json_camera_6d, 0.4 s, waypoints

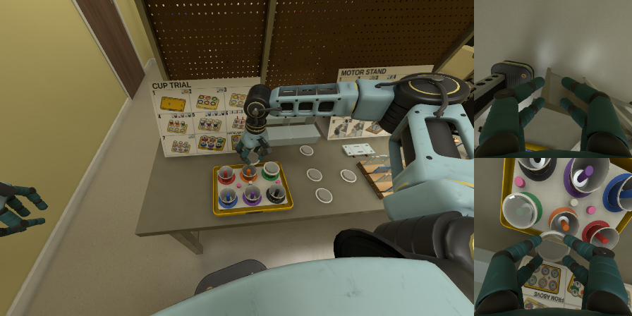R 55 -8 591, 0 60 80, -90 34 -26, 31, tips 19 -24 131, 19 23 131, -19 23 131, -19 -25 131. L -510 144 403, 0 61 79, -47 -70 54, 24, tips 19 20 131, 19 -20 131, -19 -20 131, -19 20 131. Base. Head -18 52. Camera 568, 0 -61 -79
{"right": {"position": [0.055, -0.008, 0.591], "rotation": [0.426, 0.721, -0.546, -0.905, 0.340, -0.257], "gripper": 0.031, "thumb": [0.019, -0.024, 0.131], "index": [0.019, 0.023, 0.131], "middle": [-0.019, 0.023, 0.131], "ring": [-0.019, -0.025, 0.131]}, "left": {"position": [-0.510, 0.144, 0.403], "rotation": [-0.882, 0.371, -0.290, -0.471, -0.698, 0.539], "gripper": 0.024, "thumb": [0.019, 0.020, 0.131], "index": [0.019, -0.020, 0.131], "middle": [-0.019, -0.020, 0.131], "ring": [-0.019, 0.020, 0.131]}, "base": [0.000, 0.000, 0.000], "head": [-0.316, 0.909]}

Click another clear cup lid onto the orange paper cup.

{"right": {"position": [0.044, 0.019, 0.571], "rotation": [0.470, 0.694, -0.546, -0.883, 0.371, -0.289], "gripper": 0.016, "thumb": [0.019, -0.018, 0.129], "index": [0.019, 0.012, 0.128], "middle": [-0.019, 0.012, 0.128], "ring": [-0.019, -0.014, 0.128]}, "left": {"position": [-0.510, 0.144, 0.403], "rotation": [-0.882, 0.371, -0.290, -0.471, -0.698, 0.539], "gripper": 0.024, "thumb": [0.019, 0.020, 0.131], "index": [0.019, -0.020, 0.131], "middle": [-0.019, -0.020, 0.131], "ring": [-0.019, 0.020, 0.131]}, "base": [0.000, 0.000, 0.000], "head": [-0.315, 0.909]}
